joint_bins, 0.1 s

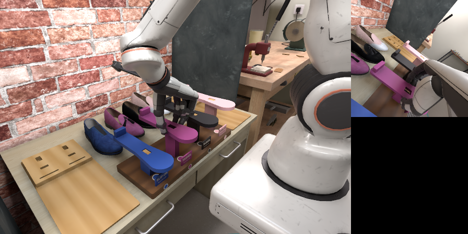R joints -25 8 132 -60 72 118, 441 29 143, 2 0 -100, 8 -100 0, 50, tips 22 32 176, 33 102 178, 9 104 177, -15 61 79, -31 59 72. Torso joints 508. Base. Camera 28 453 495, 60 -64 -48, -73 -68 0

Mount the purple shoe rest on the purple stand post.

128 130 128 128 126 130 66 128 128 128 128 128 128 128 128 128 128 128 128 128 128 128 128 128 128 128
